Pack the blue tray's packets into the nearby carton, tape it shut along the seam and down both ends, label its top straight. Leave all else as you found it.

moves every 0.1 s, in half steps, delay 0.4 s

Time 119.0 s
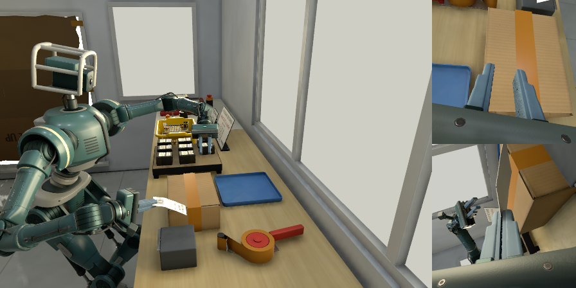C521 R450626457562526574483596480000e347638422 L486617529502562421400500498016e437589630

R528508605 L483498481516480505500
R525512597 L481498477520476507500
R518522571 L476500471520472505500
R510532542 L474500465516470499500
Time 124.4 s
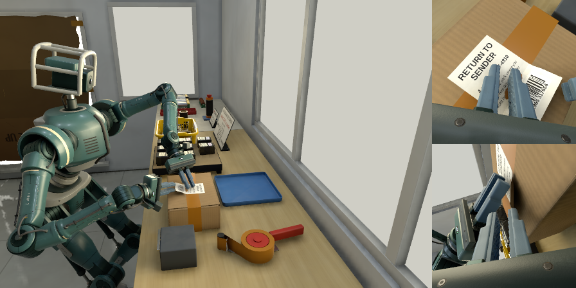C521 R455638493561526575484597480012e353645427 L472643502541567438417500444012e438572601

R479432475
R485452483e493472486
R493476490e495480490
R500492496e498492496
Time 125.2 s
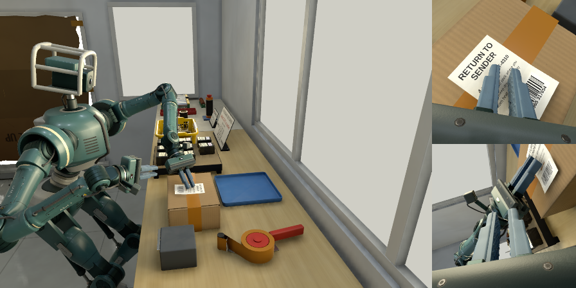C521 R445614481561526575484597480012e347631419 L472643502541567439417500444012e438572601

R504504500
hold
hold
L502502500500500500500
hold
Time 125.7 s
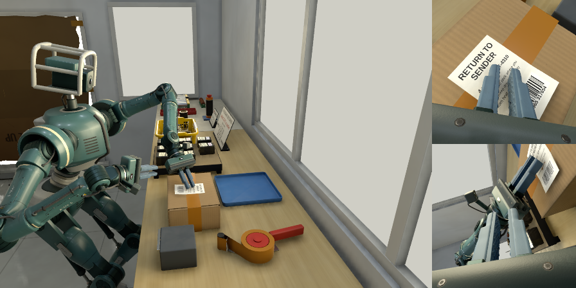C521 R445614481561526575484597480012e347632419 L472643502541567439417500444012e438572601

hold
L498502500
hold
hold
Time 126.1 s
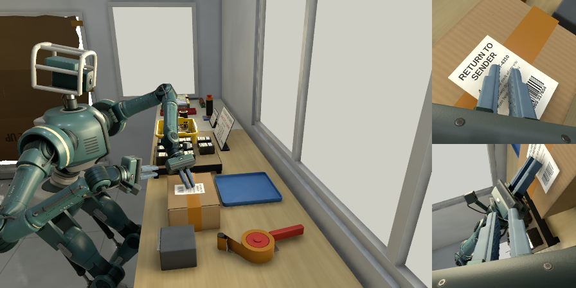C521 R446615481561526575484597480012e347632419 L472643502541567438417499444012e438572602

L500500500
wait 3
L500500500500500500540
L500500500500500500540
L500500500500500500540
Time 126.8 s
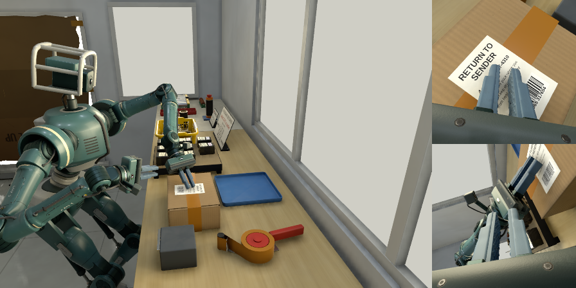C521 R445615481561526575484597480012e347632419 L472643502541567438417500444012e438572602

L500500500500500500540
L500500500500500500540
L500502500500500500540
L500502500500500500533
hold
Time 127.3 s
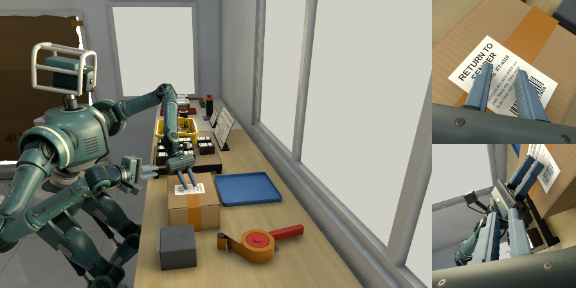C521 R445615481561526575484597480012e347632419 L472643502541567438417500444037e438572602

hold
hold
L500500500
L498486502504500502500
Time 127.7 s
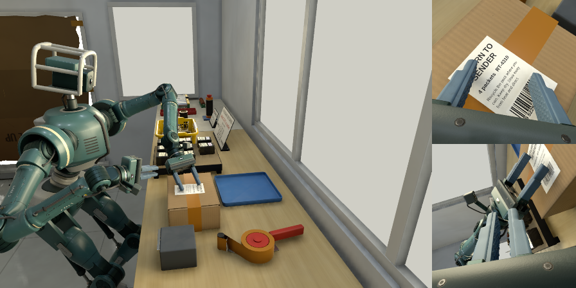C521 R445615481561526575484597480012e347632419 L472643502541567438417499444073e438572602

L496466506
L489438517
L480420533e468438538
L472414544e461436550
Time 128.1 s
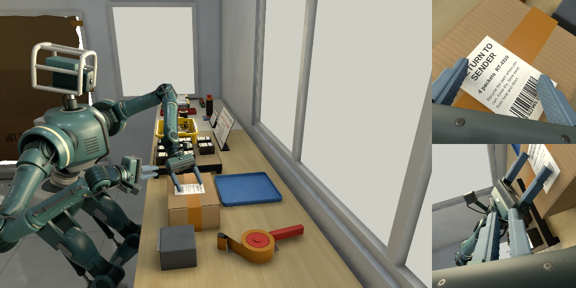C521 R445615481561526575484597480012e347632419 L472642502541567439417499444084e437571601

L470422544e461450554
L474440537e469466548
L479456527
L491476515
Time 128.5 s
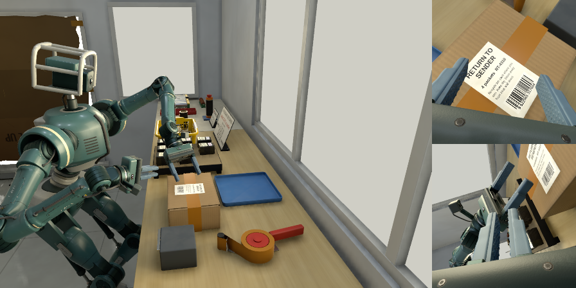C521 R446615481561526575484597480012e347632419 L469628507541568439417500444084e431558609

hold
hold
hold
hold
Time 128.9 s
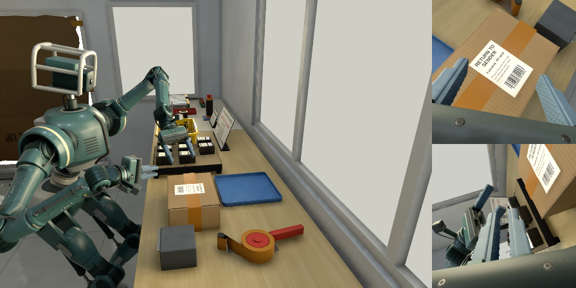C521 R445615481561526575484597480012e347632419 L463616514541568439417500444084e426553617

hold
hold
hold
hold
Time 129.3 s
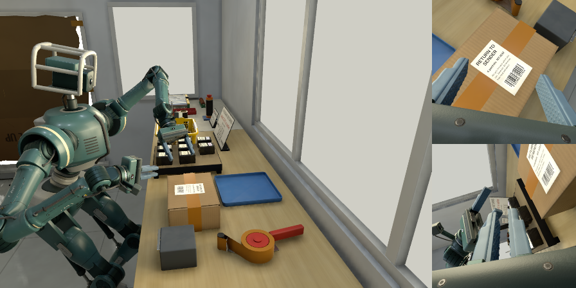C521 R445615481561526575484597480012e347632419 L463616515541568439417500444084e426553617

hold
hold
hold
hold
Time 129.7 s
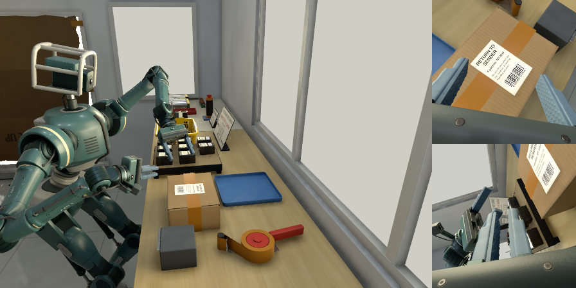C521 R445615481561526575484597480012e347632419 L464616514541568439417500444084e426553617

hold
hold
hold
hold
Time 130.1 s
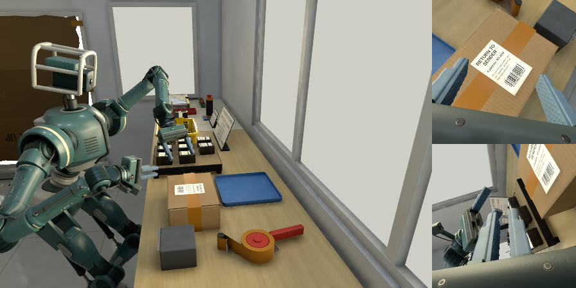C521 R445615481561526575484597480012e347632419 L464616514541568439417500444084e426553617

done
